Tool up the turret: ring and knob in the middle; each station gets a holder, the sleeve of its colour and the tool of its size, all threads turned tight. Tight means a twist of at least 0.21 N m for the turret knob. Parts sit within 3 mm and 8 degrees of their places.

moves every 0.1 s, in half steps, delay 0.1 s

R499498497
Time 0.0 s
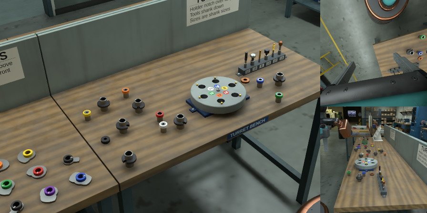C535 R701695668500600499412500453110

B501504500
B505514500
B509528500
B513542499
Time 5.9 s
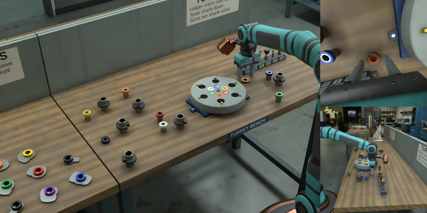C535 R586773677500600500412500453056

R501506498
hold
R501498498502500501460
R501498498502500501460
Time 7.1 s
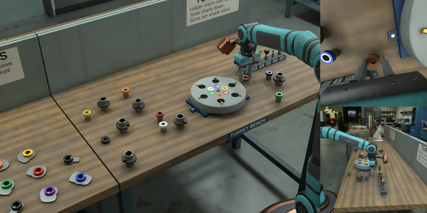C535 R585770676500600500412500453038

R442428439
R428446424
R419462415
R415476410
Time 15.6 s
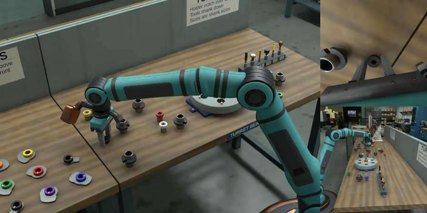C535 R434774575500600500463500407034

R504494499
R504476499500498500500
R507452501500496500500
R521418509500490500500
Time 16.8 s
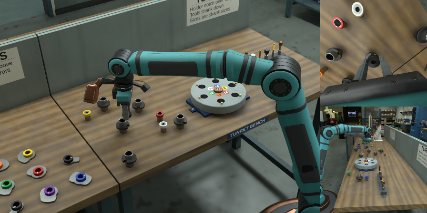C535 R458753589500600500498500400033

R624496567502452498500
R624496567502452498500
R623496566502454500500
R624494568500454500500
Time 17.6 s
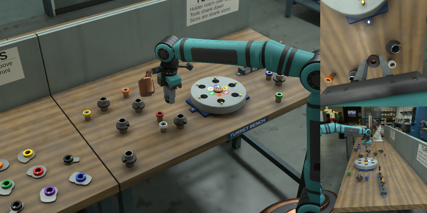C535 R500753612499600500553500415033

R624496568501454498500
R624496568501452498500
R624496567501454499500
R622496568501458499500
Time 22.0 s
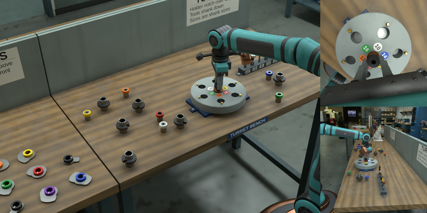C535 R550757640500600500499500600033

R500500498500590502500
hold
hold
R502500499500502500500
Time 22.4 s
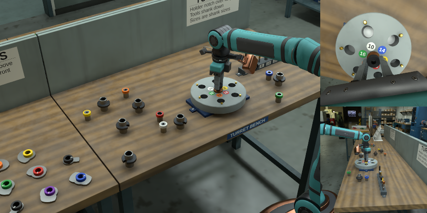C535 R550757640500600500546500589033

hold
hold
R501500497500500500513
hold
hold
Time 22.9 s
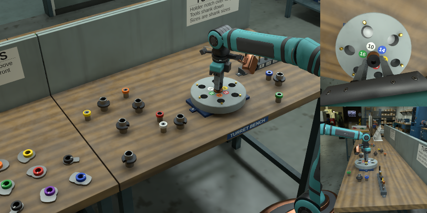C535 R550757639500600500547500588044

R502498499
R502498499500476500500
R502498499500434500500
R502498499500396500500
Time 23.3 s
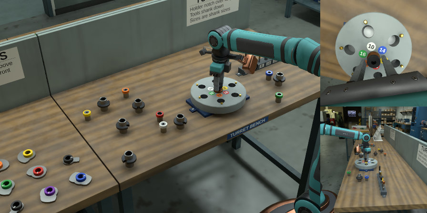C535 R550758639500600500541500591046

R502498499500374500500
R502496500502368500500
R500498498502368500500
R500496498502368500500
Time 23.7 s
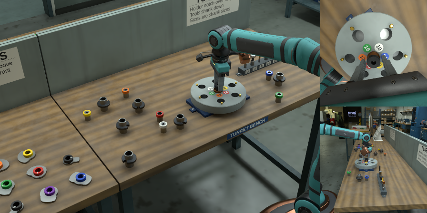C535 R550758640500600500470500595046

R501498498500368500500
R501498498500368500500
R501498499501368499500
R502498499503368501500
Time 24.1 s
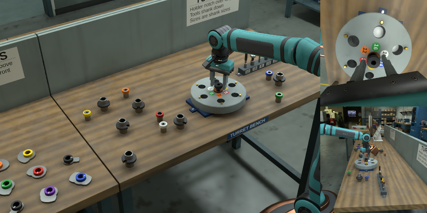C535 R550758640500600500411500546046

R502498499503368501500
R502498500500368500500
R502498498500368500500
R502498498500368500500
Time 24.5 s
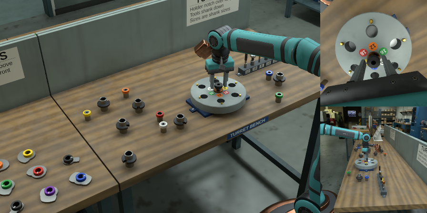C535 R550758640500600500405500470046

R501498498500368500500
R501496498500368500500
R501498499500368500500
R502498499500368500500
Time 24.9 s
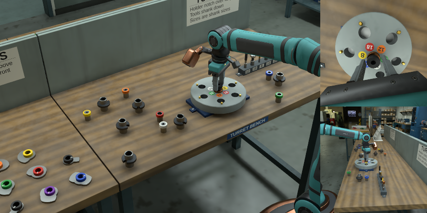C535 R550757639500600500454500411046

R502498499500368500500
R502498500500368500500
R502498500500368500500
R502498498500368498500
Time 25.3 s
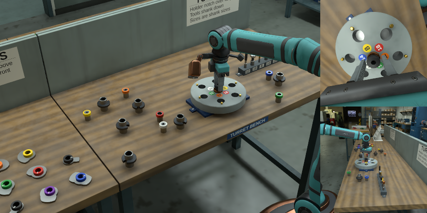C535 R550758640500600500530501405046

R501498498501368498500
R501496498501368498500
R501496499499368499500
R502498499499368498500
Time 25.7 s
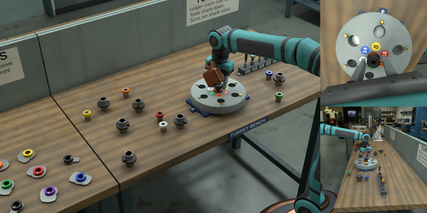C535 R550757640500600501589501454046

R502498499499368498500
R500498500502392500500
R500498498502434500500
R500498498500472500500
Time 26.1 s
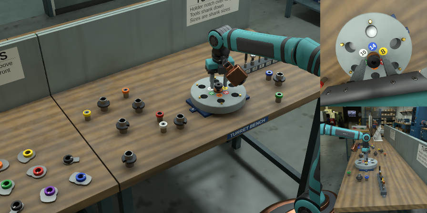C535 R550757640500600500597500524046

hold
R502498499500500500460
R503498499500500500460
R503498499500500500464
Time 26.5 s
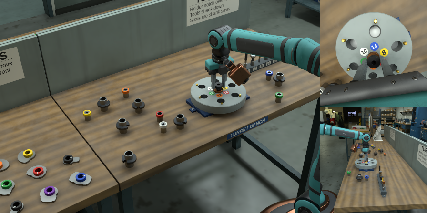C535 R550758640500600500595500530033

hold
R501498498500524500500
R501498498500566500500
R501498498500604500500
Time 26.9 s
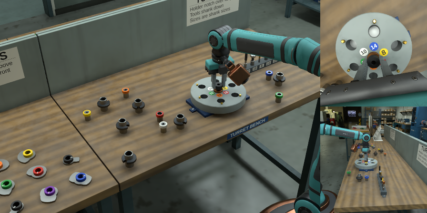C535 R550758640500600500597500524033

R500498498500624500500
R502498498500630500500
R502498498500632502500
R502498499501632502500
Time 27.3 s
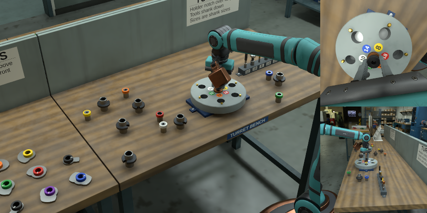C535 R550758640500600500589500454033

R502498499499632503500
R501498499499632501500
R501498498499632502500
R501498498499632502500
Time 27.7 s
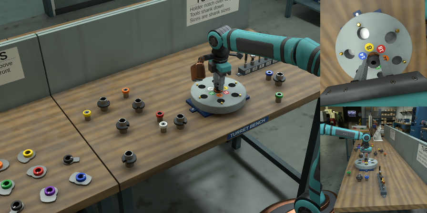C535 R550758640500600500530500405033

R500498498500632502500
R500498498500634502500
R500498498500634502500
R502498499501632502500
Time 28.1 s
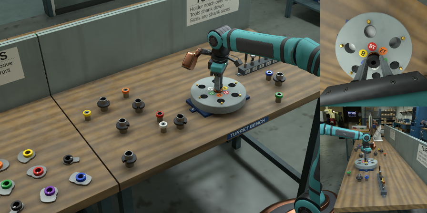C535 R550758640501600500454500411033

R502498499501632502500
R501498499501632501500
R501498498502632501500
R501498498501632503500
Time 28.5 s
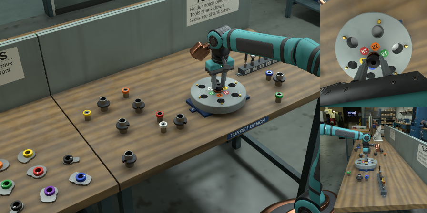C535 R550758640500600500405500470033

R500498498502632502500
R502498500500632502500
R502498500500632502500
R502498499501632502500
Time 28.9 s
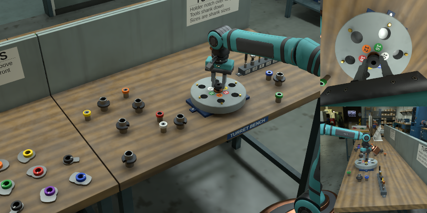C535 R550758640500600500411500546033

R502498499500632500500
R501498499500632500500
R501498498500632500500
R501498498499632502500
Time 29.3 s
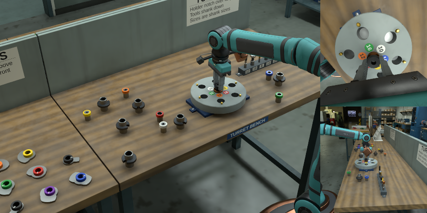C535 R550758640500600500470500595033

R500498498500632502500
R502498498500610502500
R502498500500568500500
hold
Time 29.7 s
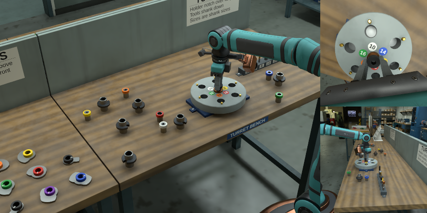C535 R550758640500600500535500594033

hold
hold
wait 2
R502498499500500500513
hold
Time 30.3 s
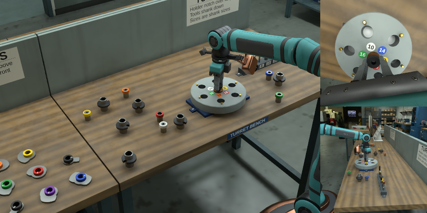C535 R550758640500600500546500589033

hold
hold
R501496497500492500500
R501496497500456500500
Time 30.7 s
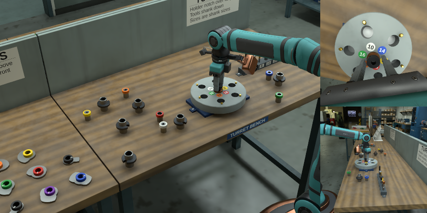C535 R550758640500600500546500589046

R501498497500414500500
R502498499500384500500
R502498499500372500500
R502498500502368500500
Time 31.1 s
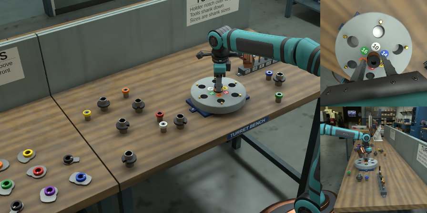C535 R550758640500600500499500600046

R500498498502368500500
R501498498502368501500
R501498498500368500500
R501498498500368500500
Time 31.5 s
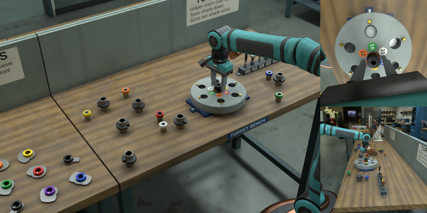C535 R550758640500600500429500570046

R502498499500368500500
R502498499503368501500
R502498499502368501500
R502498498502368500500
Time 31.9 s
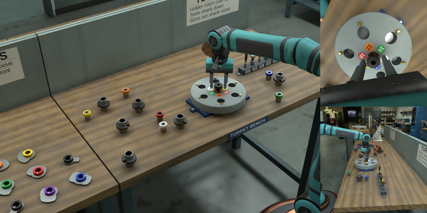C535 R550758640500600500400500499046

R502496498500368500500
R503496499500368500500
R503498499500368500500
R501498498500368500500
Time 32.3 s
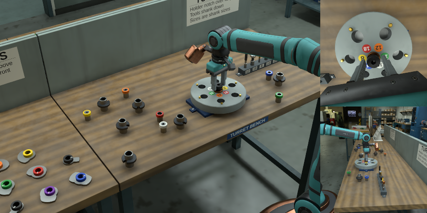C535 R550758640500600500430500429046

R502498499500368500500
R502498499500368500500
R502498499500368500500
R502498498500368498500
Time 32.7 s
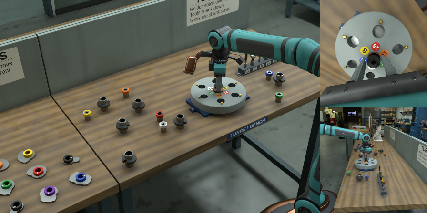C535 R550758640500600501501501400046

R500498498500368498500
R501498498501368498500
R501498498500368500500
R501498498500368500500
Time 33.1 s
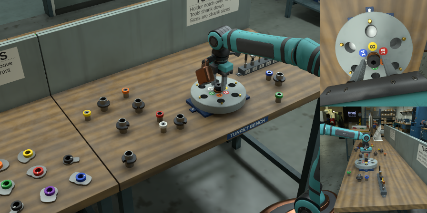C535 R550758640500600501571501430046

R502498499499368498500
R502498499501368497500
R502498499501376498500
R502496500502412500500
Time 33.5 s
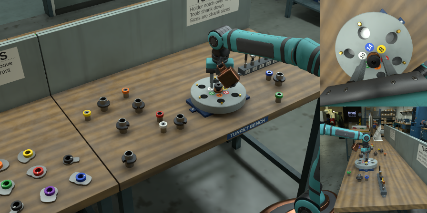C535 R550758640500600500600500501046

R502496498500454500500
hold
R501498498500498500460
R501498498500500500460
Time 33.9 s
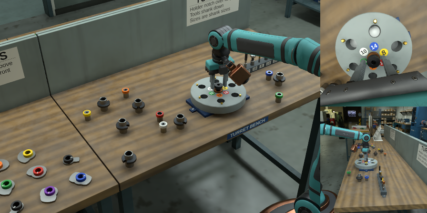C535 R550758640500600500595500530046

R501498498500500500460
R501498498500500500490
R501498498500508500490
R501498498500544500490
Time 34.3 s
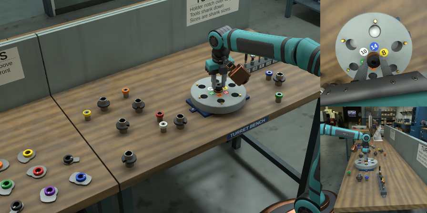C535 R550758640500600500595500530033

R501498498500586500500
R502498499500616500500
R502498498500628500500
R502498500498632500500
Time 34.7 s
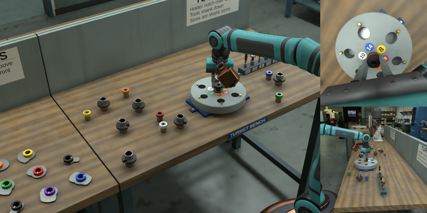C535 R550758640500600501598500481033

R502498499499632502500
R502498499499632503500
R502498499500632503500
R501498498499632502500
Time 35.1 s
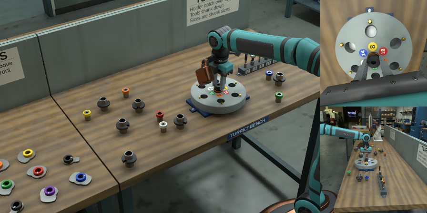C535 R550758640500600500564500423033

R501498498499632502500
R501498498499632502500
R500498498500632502500
R502498498500632502500
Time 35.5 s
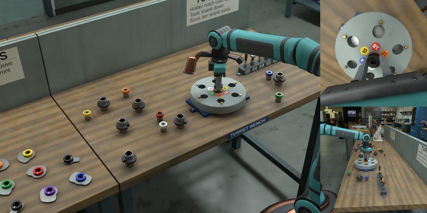C535 R550758640500600500491500400033

R502498499501632502500
R502498499501632502500
R502498499501632502500
R501498498502632501500
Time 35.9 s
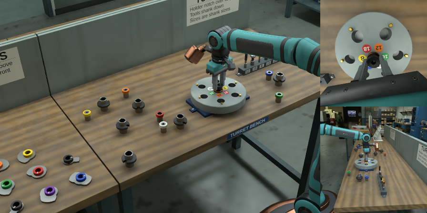C535 R550758640500600500418500443033

R501498498502632501500
R501498498499632502500
R500498498500632502500
R502498498500632502500
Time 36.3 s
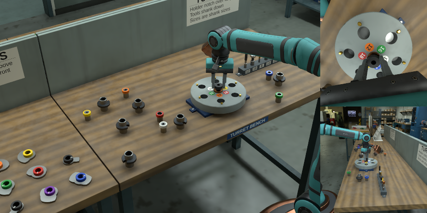C535 R550758640500600500402500518033

R502498499501632502500
R502498499501632502500
R502498499500634500500
R501498498500634500500
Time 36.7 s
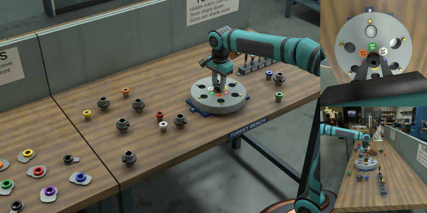C535 R550758640500600500443500582033

R501498498500632500500
R501498498499632502500
R500498498500624502500
R502498498500588502500
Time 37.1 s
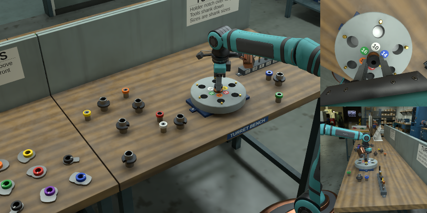C535 R550758640500600500518500598033

R502498499500546500500
hold
R502498499500504500500
hold
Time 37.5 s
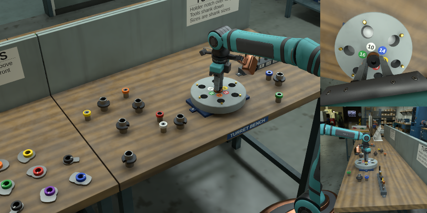C535 R550758640500600500546500589033

hold
R502498499500500500513
hold
hold
hold
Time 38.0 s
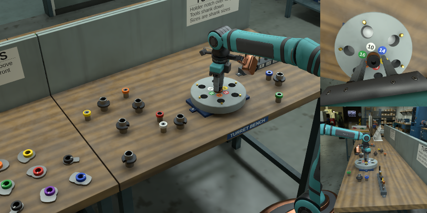C535 R550758640500600500546500589046

R501498497500476500500
R501498497500434500500
R501498497500396500500
R502498499500376500500
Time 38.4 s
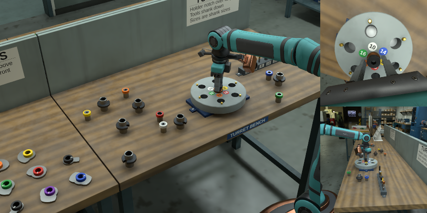C535 R550758639500600500527500596046

R502498500502370500500
R500498500502368500500
R500498498502368500500
R501498498500368500500
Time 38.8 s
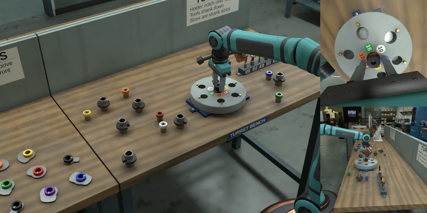C535 R550758640500600500452500588046

R501498498500368500500
R501496499500368500500
R502496499503368501500
R502498499503368501500
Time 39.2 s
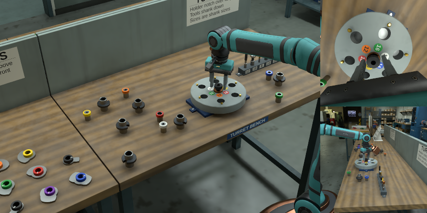C535 R550758640500600500404500528046

R502498498502368500500
R502498498500368500500
R502498498500368500500
R503498499500368500500
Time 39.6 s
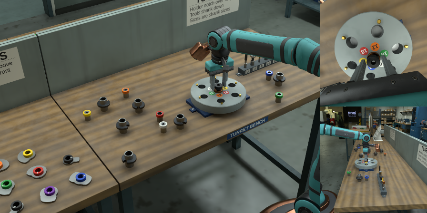C535 R550758640500600500412500452046

R503498499500368500500
R501498499500368500500
R502498499500368500500
R502498499500368500500
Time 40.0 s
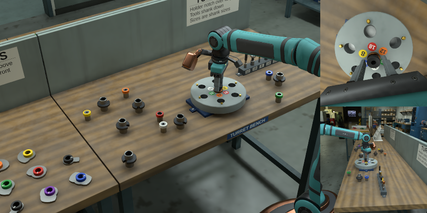C535 R550758640500600501472500404046

R502496500500368498500
R500496498500368498500
R500498498500368498500
R501498498500368500500
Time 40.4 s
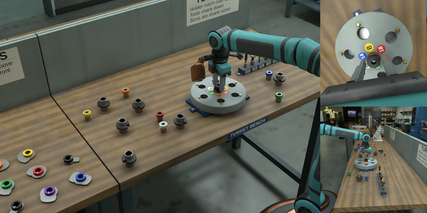C535 R550758640500600501548501412046

R503498499500368500500
R501498499499368499500
R502498499501368497500
R502498499501368497500
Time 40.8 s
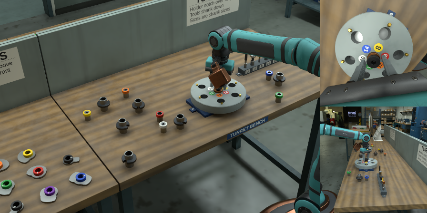C535 R550758640500600500596500472046

R502498500500392500500
R502498498500434500500
R500498498500472500500
hold
